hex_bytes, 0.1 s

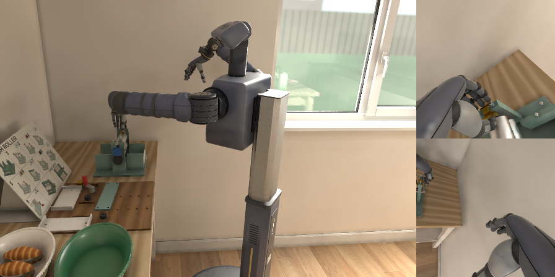R -61 314 1797, 0 100 0, -86 0 50, 96, tips 15 -12 123, 21 106 124, 4 106 125, -13 107 122, -28 104 102. L -428 562 1632, 0 100 2, 17 2 -99, 29, tips 16 -26 125, 21 -70 126, 4 -70 126, -13 -66 122, -28 -67 109. Base. Camera 731, 1 34 94, 100 -4 0

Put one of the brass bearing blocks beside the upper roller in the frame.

800800800800800800000800800800800800800800800800800800800800800800800800800800800800A5B80080080080180E8018008008007F4814805800800800800800800
